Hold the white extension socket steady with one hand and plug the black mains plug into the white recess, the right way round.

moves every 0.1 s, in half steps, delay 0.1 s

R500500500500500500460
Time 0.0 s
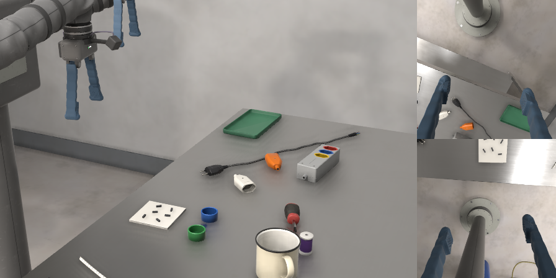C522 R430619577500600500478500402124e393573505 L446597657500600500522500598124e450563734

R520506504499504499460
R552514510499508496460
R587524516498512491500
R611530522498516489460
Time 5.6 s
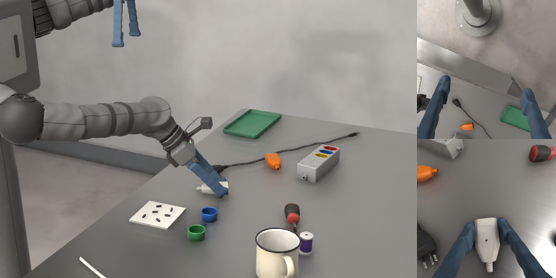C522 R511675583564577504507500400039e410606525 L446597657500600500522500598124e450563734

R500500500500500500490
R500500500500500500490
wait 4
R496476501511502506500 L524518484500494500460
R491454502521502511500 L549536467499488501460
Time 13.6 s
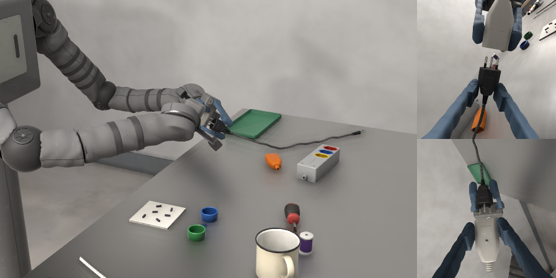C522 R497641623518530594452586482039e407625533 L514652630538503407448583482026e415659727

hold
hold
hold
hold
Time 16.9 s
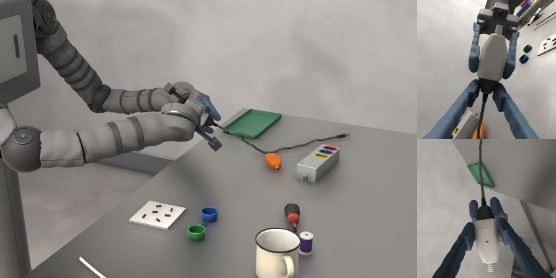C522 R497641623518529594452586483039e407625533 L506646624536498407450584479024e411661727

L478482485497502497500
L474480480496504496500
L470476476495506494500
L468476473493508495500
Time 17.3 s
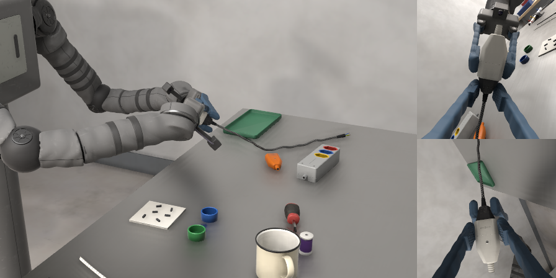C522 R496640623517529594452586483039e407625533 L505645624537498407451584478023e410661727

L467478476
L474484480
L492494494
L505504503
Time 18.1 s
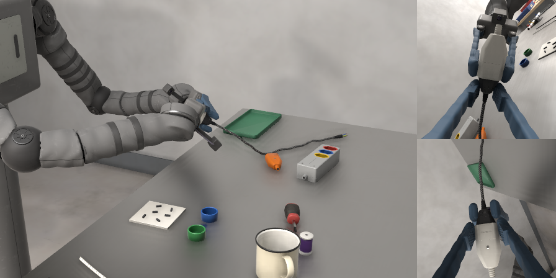C522 R497641623519529594452586483039e407625534 L505645623533494406452585478023e411662724

L505504506500498500500
hold
hold
hold
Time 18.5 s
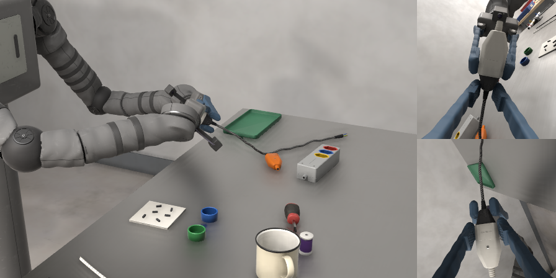C522 R497641624518529594452586483039e407625534 L506646624534494406452585478021e411662724

L501500504500500500536
hold
hold
hold
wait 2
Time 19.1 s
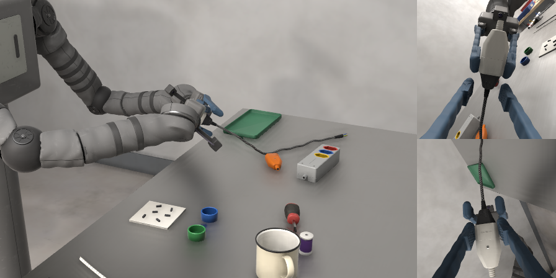C522 R497641623519529594452586483039e407625533 L506646624534494406452585478057e411662725

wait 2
L495502518
L482504551
R505504493494500500500 L467498586
R512510481485502498500 L453484604
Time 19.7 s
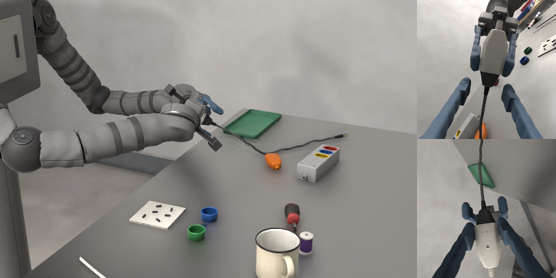C522 R497641623519529594452586483039e407625533 L505646627534494406452585478057e409662726

R522516467473506497500 L448462598
R528522459462508496500 L446436578
R531526454456510496500 L450422555
R532526452455510498500 L457420539
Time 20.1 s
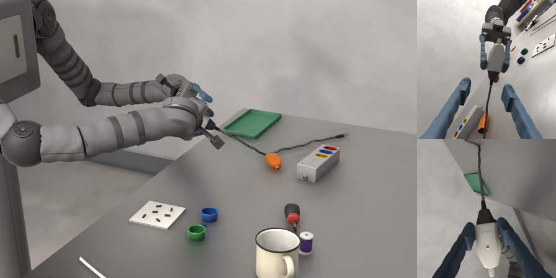C522 R501644618522543587452583471039e409618531 L496639645534495406452585478057e398657742

R531526451455512498500 L468440524
R531526451455512498500 L481464512e491492514
R530528452453512496500
R528526453453512496500
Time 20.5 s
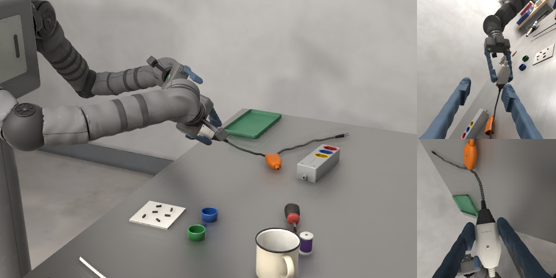C522 R506649610528564572451574453039e412608530 L491630649534495406452585478057e396654747

R527526455453512496500
R525524456453514496500
R526526458455514498500
R525526459455514498500
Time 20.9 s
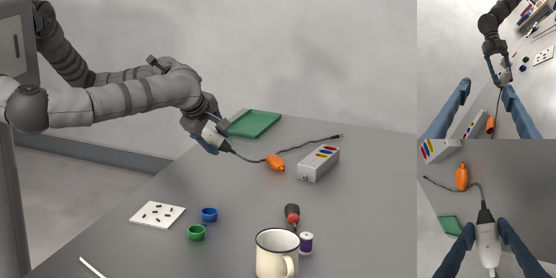C522 R511653602534579550449561439039e415599531 L491630649534494406452585478057e396655746

R525526459455512498500
R523526460453512496500
R522528462455514495500
R522528462455514495500
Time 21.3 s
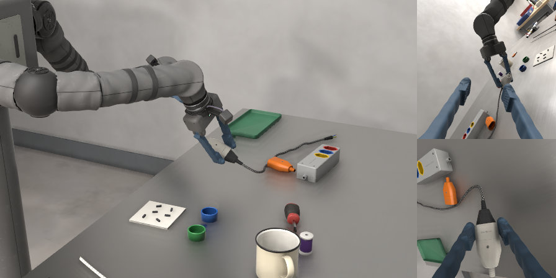C522 R515658595538589526445544429039e418592537 L491630649534494406452585478057e396655746

R521528460455514495500
R520530463453514496500
R519534464453514496500
R519538467455512495500
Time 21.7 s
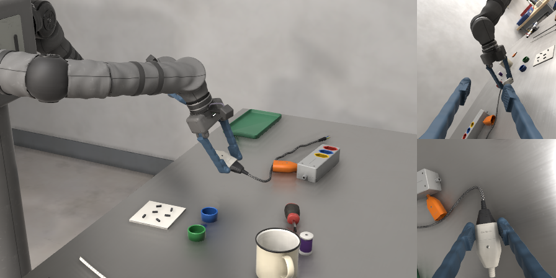C522 R518663589541591499440526424039e422589547 L491630649534494406452585478057e396655746

R516538470458512495500
R514540474462512496500
R510540481468510497500
R506542486476508497500
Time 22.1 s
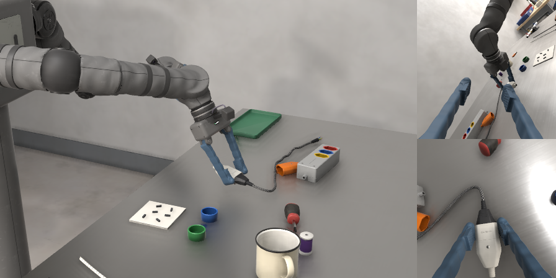C522 R521670584542587474435509424039e425591559 L491630649534494406452585478057e396655746

R503534492483504496500
hold
hold
hold
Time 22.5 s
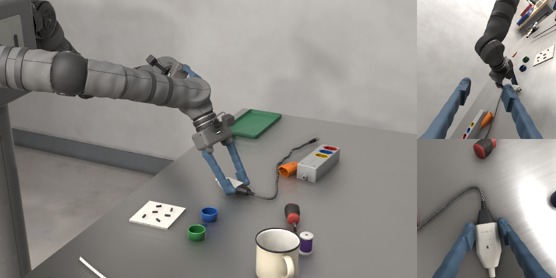C522 R522675582543583465434503425039e426593564 L491630649534494406452585478057e396655746

R500502500
hold
hold
hold
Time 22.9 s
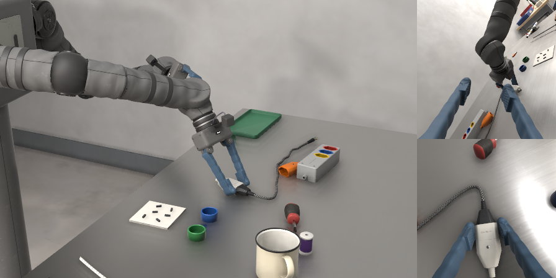C522 R522675582543583465434503425039e426593564 L491630649534494406452585478057e396655746

R500502500500500500529
hold
hold
hold
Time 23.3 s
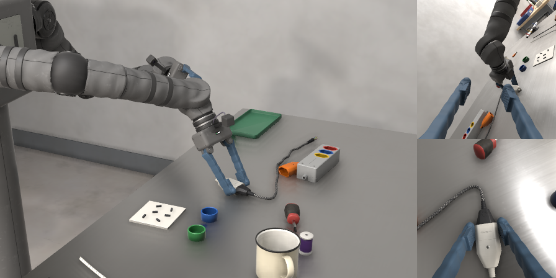C522 R522675582543583465434503425039e426593564 L491630649534494406452585478057e396655746

hold
hold
hold
hold
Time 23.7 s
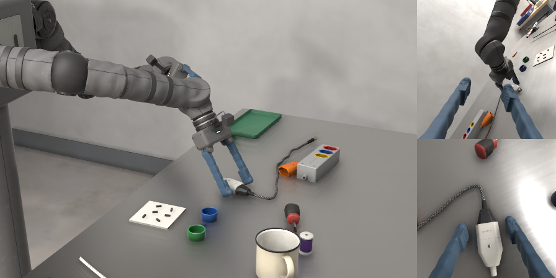C522 R522675583543583465434503425067e426593564 L491630649534494406452585478057e396655746

R499500499
R485478508
R472448520
R457414530
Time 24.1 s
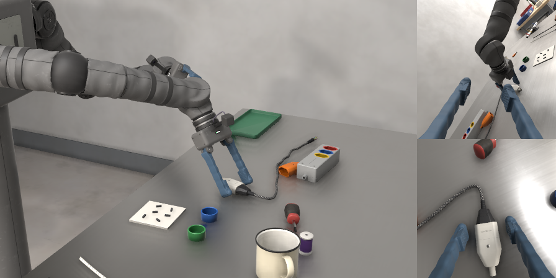C522 R520673583543583465433503425068e426590562 L491630649534494406452585478057e396655746

R447400531
R445398525e489416464
R445400517
R450412510
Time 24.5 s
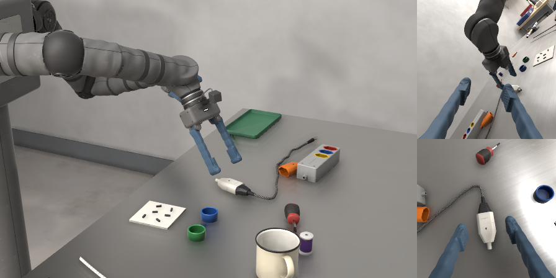C522 R512657588544583465434504425068e424576556 L491630649534494406452585478057e396655746

R456426505
R470452503
hold
R496492501
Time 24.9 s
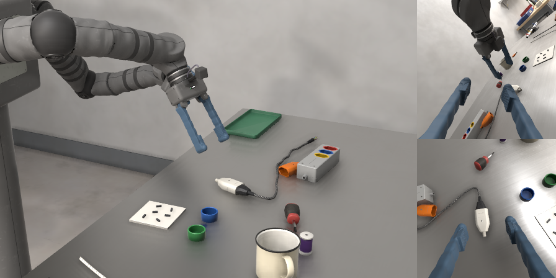C522 R505646589544583465434504425068e422568553 L491630649534494406452585478057e396655746

hold
hold
hold
L518506490504496510537
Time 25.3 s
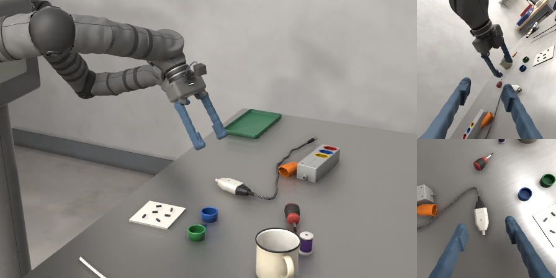C522 R505645589543583465434503425068e422568553 L491630649534494406452585478057e396655746

L535510479506492522500
L554516468508488533500
L563520462511486539500
L567522458510482542500
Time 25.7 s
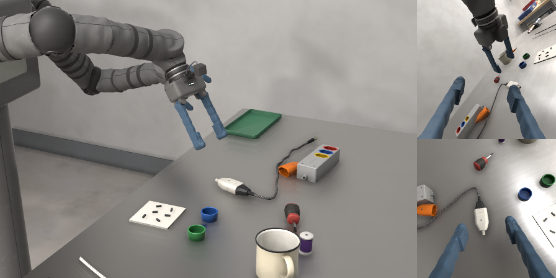C522 R505645589543583465433503425068e422568553 L498632644539504408440577478094e404650748

L570522459510480542500e578454497
L570522459508478541500
L572524460508476541500
L570524461508476541500
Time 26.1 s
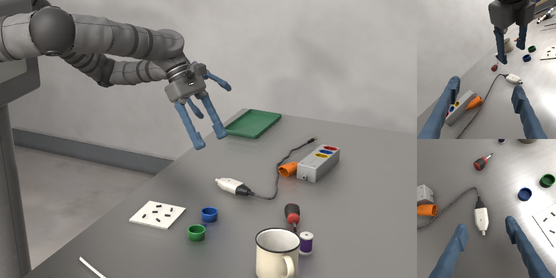C522 R505645589543583465433503425068e422568553 L508635638545517412427564475094e414644747

L569524460509474540500
L569526460508474539500
L569526460508472539500
L567528461506470537500
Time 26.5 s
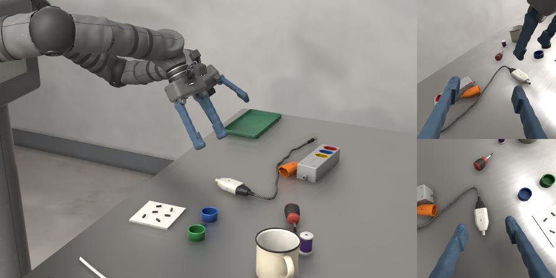C522 R505645589543583465433503425068e422568553 L521640630552533421418545465094e429642736

L564526464506468537500
L561528464505468536500
L560528465505468536500
L560530465504466534500e549490413
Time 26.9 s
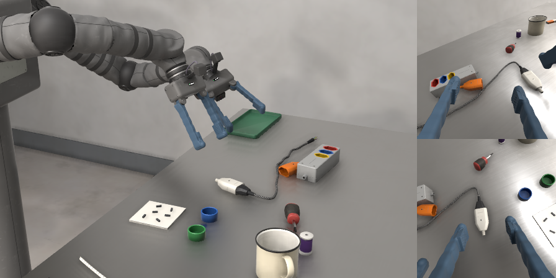C522 R505645589543583465433503425068e422568553 L532645624556547432417528452094e439641723

L557530468505466533500e546488413
L554532468504464531500e542482414
L551532470505464530500e544470423
L548532473504462529500e543460432
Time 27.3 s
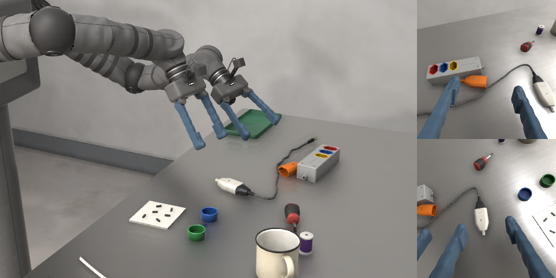C522 R505645589543583465433503425068e422568553 L541649619558558443423516438094e444639712

L545534476506460527500e543452437
L542534478504460526500e540450437
L541536480503460524500e538450434
L536536484504460523500e533446435
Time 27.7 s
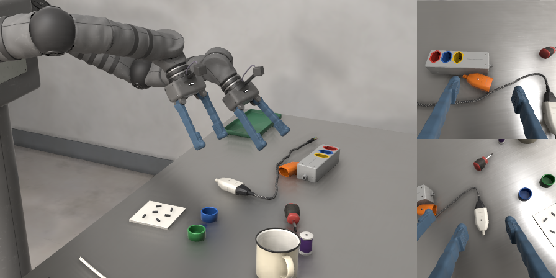C522 R505645589543583465433503425068e422568553 L549656614559570459439505421094e453630698

L533538486504458523500e530444435
L528536489505458520500e528444435
L525534491505460517500e519450434
L517530495504466513500e515458441
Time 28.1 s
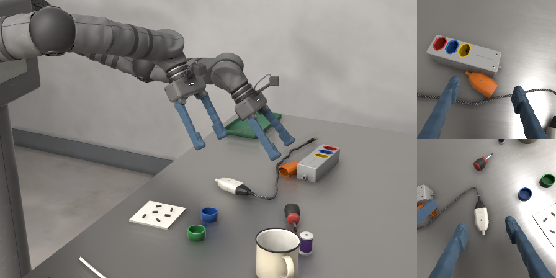C522 R505645589543583465433503425068e422568553 L554662612558577473457501410094e457623689

L513526496504472510500e508466449
L507516499501482507500
L503508500501490504500
hold
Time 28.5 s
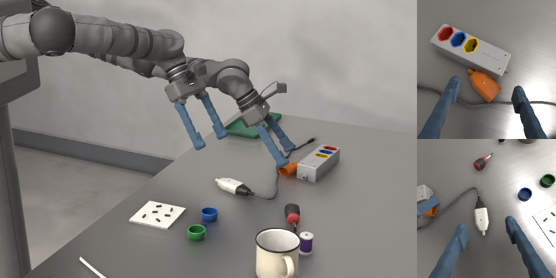C522 R505645589543583465433503425068e422568553 L556666611556581483471500404094e459617681

hold
hold
L514520495500506500500e501492486
L526540490500510500500e500486470
L532550488500512500500e499482457
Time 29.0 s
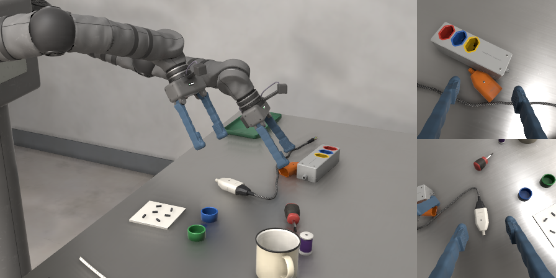C522 R505645589543583465434503425068e422568553 L557667611556581483471500404094e459615678

L528544489499510499500e498484456
L519526494
hold
hold
